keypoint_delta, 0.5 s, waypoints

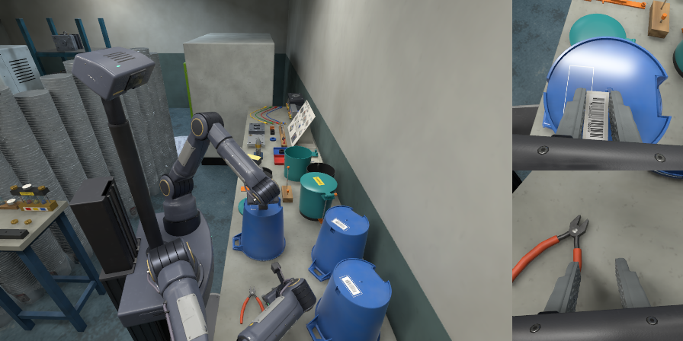R 50 846 508, -34 80 49, 81 -2 59, 36. L 18 632 769, -6 73 68, 100 0 9, 23. Base. Camera 908, 0 54 84, 100 0 0

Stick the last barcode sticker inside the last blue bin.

R500500501500500499500500499 L475516537494499499506499500 B500500500
